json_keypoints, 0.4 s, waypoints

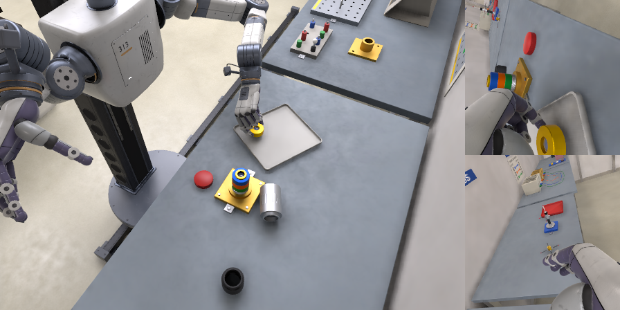R 397 -483 411, 81 -12 -57, -19 -98 -7, 96, tips 15 -12 123, 21 106 124, 4 106 125, -13 107 122, -28 104 102. L 487 71 30, 54 -5 -84, 8 100 0, 27, tips 15 -17 125, 15 -74 125, 6 -44 69, -10 -40 61, -20 -40 55. Base. Camera 758 -588 842, -28 52 -80, 88 47 0
{"right": {"points": [299.0, -468.8, 479.4, 407.8, -426.7, 415.0, 385.2, -540.2, 407.0], "thumb": [14.9, -12.0, 123.1], "index": [21.1, 105.6, 124.2], "middle": [3.9, 106.3, 125.3], "ring": [-12.6, 106.7, 121.6], "little": [-28.1, 104.4, 102.2]}, "left": {"points": [422.6, 76.3, 131.6, 488.7, 94.3, 30.3, 485.1, 47.4, 30.5], "thumb": [15.0, -16.9, 124.5], "index": [15.4, -73.9, 125.3], "middle": [6.3, -44.0, 69.0], "ring": [-9.5, -40.1, 60.9], "little": [-20.5, -39.7, 54.7]}, "base": [0.0, 0.0, 0.000]}

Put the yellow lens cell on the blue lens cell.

{"right": {"points": [299.1, -469.3, 479.2, 407.9, -427.2, 414.7, 385.3, -540.7, 406.9]}, "left": {"points": [440.5, 18.2, 186.7, 506.1, 22.3, 85.0, 500.3, -10.1, 85.3], "thumb": [15.9, -32.5, 122.3], "index": [17.1, -59.1, 122.3], "middle": [6.3, -44.0, 65.1], "ring": [-9.5, -41.1, 57.2], "little": [-20.6, -39.7, 52.2]}, "base": [0.0, -0.2, 0.000]}
